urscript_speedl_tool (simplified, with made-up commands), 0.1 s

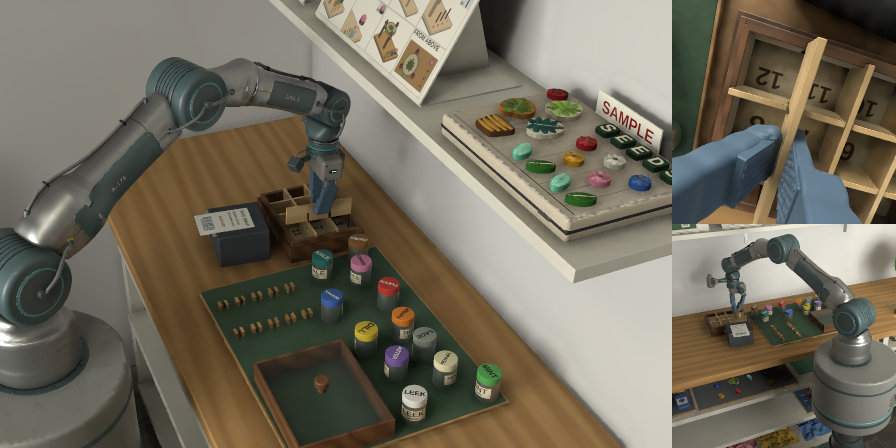R -27 1122 1739, -6 100 -2, -38 0 92, 4. Base. Camera 1201, 0 56 83, 100 -1 0

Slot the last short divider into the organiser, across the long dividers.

speedl(in_tool([0.000, -0.003, 0.032, 0.00, 0.00, 0.00]), a=5)
rq_move(255)
set_base([0.000, 0.000, 0.00])
